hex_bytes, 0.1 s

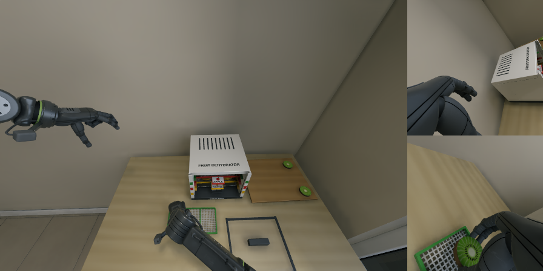R -114 668 229, 1 100 0, -39 0 92, 43, tips 13 11 105, 20 66 106, 5 67 105, -8 35 50, -18 34 46. L -309 296 335, 15 98 15, -68 21 -70, 77, tips 13 6 104, 20 -84 105, 5 -84 105, -8 -33 55, -18 -33 50. Base. Camera 718, 0 67 75, 100 0 0

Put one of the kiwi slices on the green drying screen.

7F8804838800800800A748008008008008008008008008008008008008008008008037F98018008008000C8800800800800800800800800800800800800800800800800800800
